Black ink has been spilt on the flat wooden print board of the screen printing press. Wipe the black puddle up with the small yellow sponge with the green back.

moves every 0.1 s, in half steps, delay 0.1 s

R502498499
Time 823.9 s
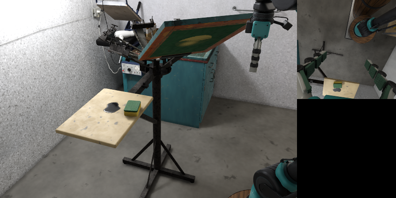C530 R593594467500600500462500407116

R490506497501500504500
R474518493503498507500
R455532490502496510500
R438544490503496512500
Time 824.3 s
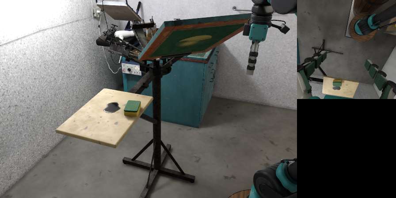C530 R587598465495600501464500407116

R425552491503496514500
R419554492503496514500
R415554493504496516500
R414554496504496516500
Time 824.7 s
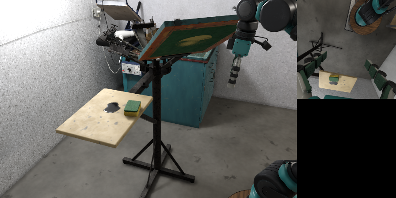C530 R570610464486599504467499406116

R414554500504496516500
R413554505503494518500
R413552509503494518500
R413548513505496517500
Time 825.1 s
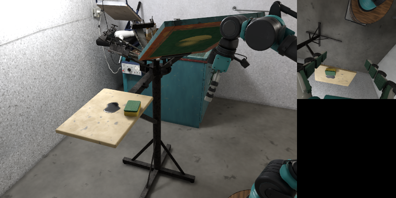C530 R551623465475597506470498404116

R412546516505496517500
R411546521505494517500
R412544527505494517500
R412542533505496517500
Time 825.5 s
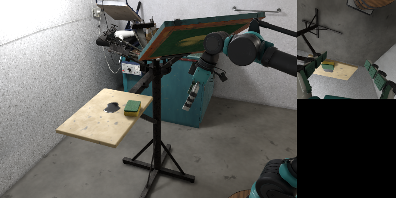C530 R531633469464593508474499403116

R414538537504496516500
R416534542504496516500
R415532547505496517500
R418530552504496516500
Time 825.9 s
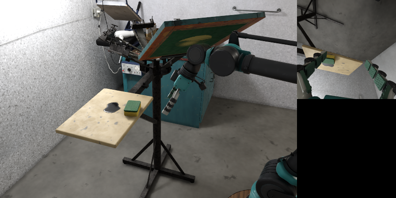C530 R512642478453588510477499403116

R420526558504496516500
R421524562504496516500
R426520562505496513500
R432516562505496513500
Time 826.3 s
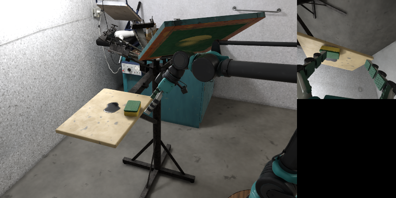C530 R494648491444582510481499402116

R443510555503496514500
R458506545503498514500
R476502527504498509500
R493500509
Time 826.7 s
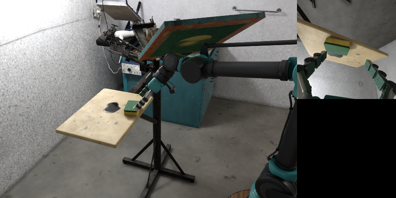C530 R484650501437577510484500401116

hold
hold
hold
hold
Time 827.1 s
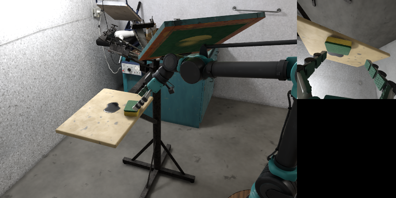C530 R484650501437577510484500401116

hold
hold
hold
R501494497
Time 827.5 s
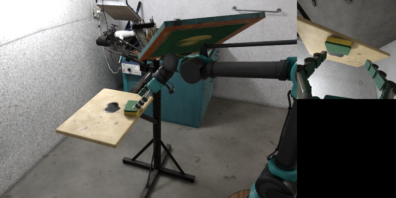C530 R484650501437577510484500401116

hold
hold
R501498502
R503500518
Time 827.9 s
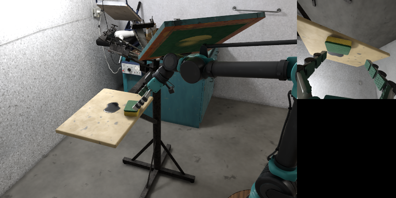C530 R484650501437577511484500401116

R503506535
R494522539
R481536533
R474536521
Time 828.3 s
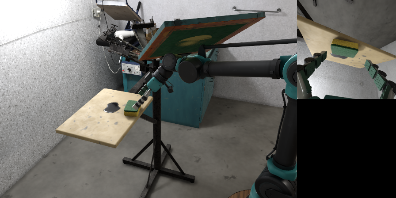C530 R483655509437577510484500401116

R476528510
R481522501
R485516500
R491506499
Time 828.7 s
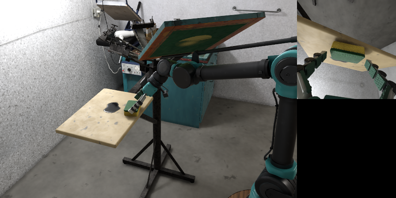C530 R478661511437577510484500401116

R499500498
hold
R501498497500500500460
hold
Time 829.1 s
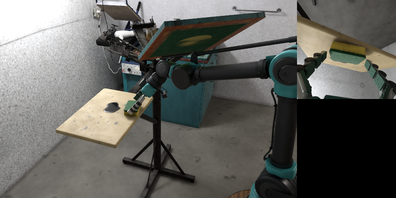C530 R477661511437577510483500401116

hold
hold
hold
hold
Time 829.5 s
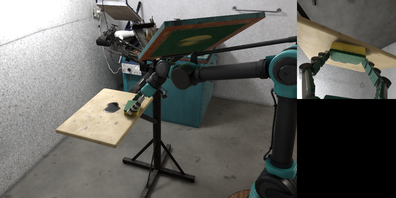C530 R477661511437577510483500401089

hold
hold
hold
hold
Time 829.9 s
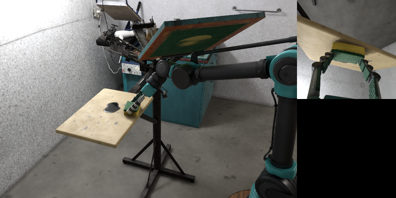C530 R478661511437577510483500401077

R499492498500506500500
R497486499500514500500
R495482498501520502500
R493478499503526501500
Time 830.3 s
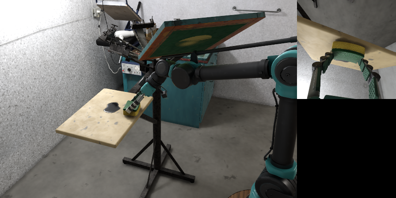C530 R477659511438576516474500403077

R491476495502530499500
R488476492500530500500
R483478490500532500500
R477482490500532500500
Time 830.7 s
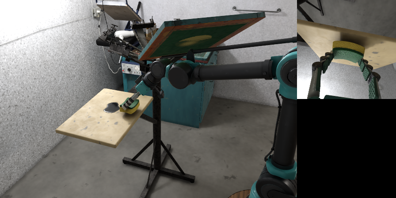C530 R474654510444577531452500412077

R474486489500534500500
R471490488501534502500
R471494486501534502500
R471498486500536500500
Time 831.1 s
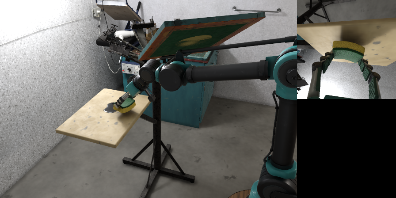C530 R468653507453576544431500427077

R471498486500536500500
R471498486500536500500
R471498486501536502500
R471496486501536502500
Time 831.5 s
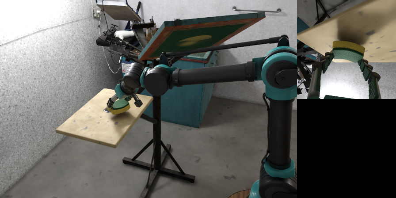C530 R461653505467576556414500449077

R472498485500536500500
R473500487500534500500
R475500486500534500500
R478502487500534500500
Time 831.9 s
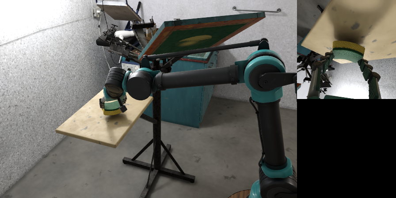C530 R454653502483576563403500474077

R480504489500532500500
R484504491500532500500
R486504493498530501500
R488504492500528500500
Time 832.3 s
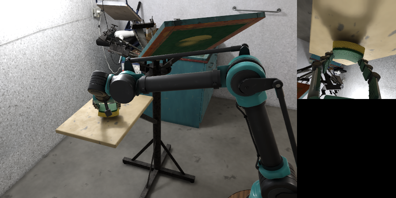C530 R450655500499577564400500499077

R491504495500528500500
R494502496500524500500
R497500497500514500500
hold
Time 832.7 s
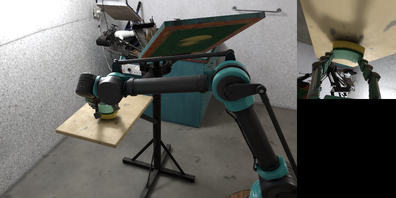C530 R448656499510576564401500516077

hold
hold
hold
hold
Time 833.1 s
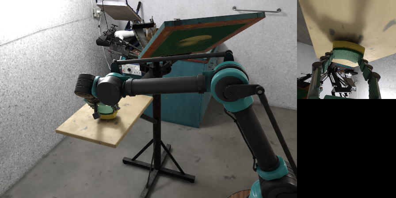C530 R448656499510577564401500516077

hold
R503496501
hold
hold
